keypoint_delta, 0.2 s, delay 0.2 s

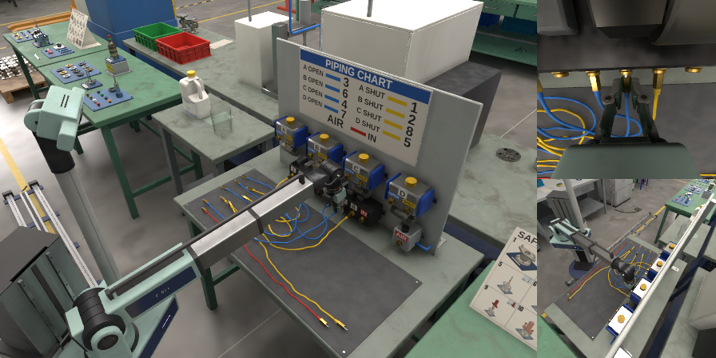R 235 1060 1174, 20 97 17, 65 0 -76, 14. Base. Camera 1125, -3 61 80, 100 4 0

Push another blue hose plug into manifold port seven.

R506501503513498493494498515 B500500500
